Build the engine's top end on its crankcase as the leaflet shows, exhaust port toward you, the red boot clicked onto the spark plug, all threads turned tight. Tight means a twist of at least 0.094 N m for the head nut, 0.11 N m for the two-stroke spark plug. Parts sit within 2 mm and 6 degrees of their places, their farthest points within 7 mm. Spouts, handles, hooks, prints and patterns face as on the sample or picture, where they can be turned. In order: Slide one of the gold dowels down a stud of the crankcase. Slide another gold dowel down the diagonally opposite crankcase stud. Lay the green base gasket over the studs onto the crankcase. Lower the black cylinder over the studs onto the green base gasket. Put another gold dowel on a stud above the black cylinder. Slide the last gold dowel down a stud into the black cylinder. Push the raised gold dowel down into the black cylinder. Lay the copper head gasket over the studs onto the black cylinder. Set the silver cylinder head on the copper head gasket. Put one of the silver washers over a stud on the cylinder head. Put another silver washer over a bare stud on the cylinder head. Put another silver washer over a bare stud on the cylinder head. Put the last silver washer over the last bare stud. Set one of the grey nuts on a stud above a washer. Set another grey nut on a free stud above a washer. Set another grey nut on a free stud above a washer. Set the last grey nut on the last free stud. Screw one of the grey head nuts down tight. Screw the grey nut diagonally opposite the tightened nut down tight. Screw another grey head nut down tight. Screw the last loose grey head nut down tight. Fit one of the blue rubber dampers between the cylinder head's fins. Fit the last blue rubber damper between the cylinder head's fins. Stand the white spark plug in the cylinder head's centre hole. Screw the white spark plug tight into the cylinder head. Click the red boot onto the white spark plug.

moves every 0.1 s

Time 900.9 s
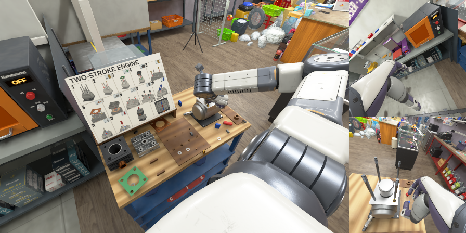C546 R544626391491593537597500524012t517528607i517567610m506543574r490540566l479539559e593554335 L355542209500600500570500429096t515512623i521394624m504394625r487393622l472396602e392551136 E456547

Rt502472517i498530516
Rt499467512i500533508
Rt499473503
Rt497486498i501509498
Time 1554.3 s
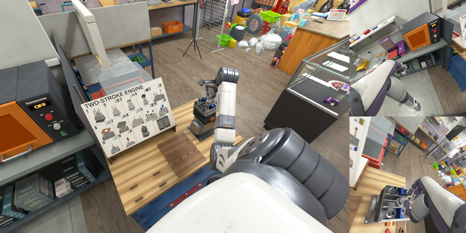C546 R544637413501600499483501599007t518531607i518563608m506543574r490540565l479539560e542625317 L355577210512598512570500429096t515512623i521394624m504394625r487393622l472396602e401585136 E456547

R500500501500441501500
R500500501499442502500
R500501501499441501500
R499500501499441501500e521459537
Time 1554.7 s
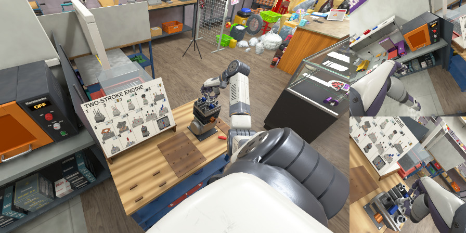C546 R543638413501600500419501559007t518531607i518563608m506543574r490540566l479539560e556615326 L355577210512598512570500429096t515512623i521394624m504394625r487393622l472396602e401585136 E456547

R500500500499443501500
R500499500499450501500
R501500500499460501500
R501499500500477501500
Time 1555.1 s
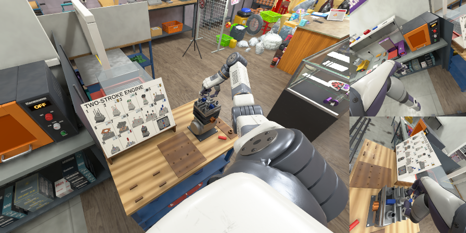C547 R543638413500600500400500491007t518531607i518563608m506543574r490540566l479539560e559599339 L355577210512598512570500429096t515512623i521394624m504394625r487393622l472396602e401585136 E456547

hold
R500499499500498500500
R500500499
hold
Rt500505500i501495500
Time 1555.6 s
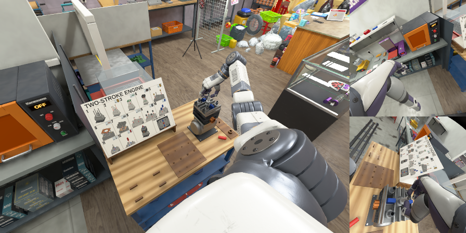C546 R543638413500600500401500487007t518531607i518563608m506543574r490540566l479539560e559597341 L355577210512598512570500429096t515512623i521394624m504394625r487393622l472396602e401585136 E456547

R500500501500501500500
R500500500500502500500i501495500
R499500500500502500500t500498500i500495500
R499500500500509500500t500497499i500499499
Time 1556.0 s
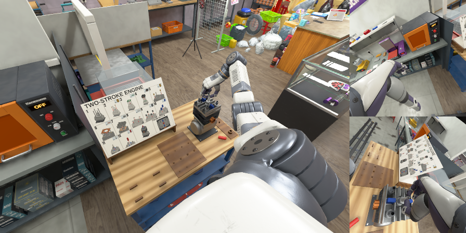C546 R543638413500600500401500489001t518534607i519558608m506543574r490540566l479539560e559597341 L355577210512598512570500429096t515512623i521394624m504394625r487393622l472396602e401585136 E456547

R500500500500521500500t501511493i502489493m500500499r500500499l500500499
R501501500500530500500t503524485i505480484m500500497r500500497l501500497
R501500499500532500500t505531477i507475477e497531477
R501500500500531500500m500500497r500500497l501501497
